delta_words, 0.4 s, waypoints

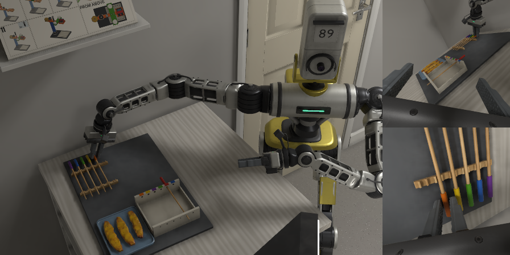R -423 1222 1361, -33 93 -17, -82 -37 -43, 14. L 125 1092 1154, -99 12 -1, 7 64 77, 110. Base. Camera 1258, -3 63 78, 100 4 0

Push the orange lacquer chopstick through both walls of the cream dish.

R left 2 down 6 near 2 tipaway 0 close 14 L right 0 B500500500
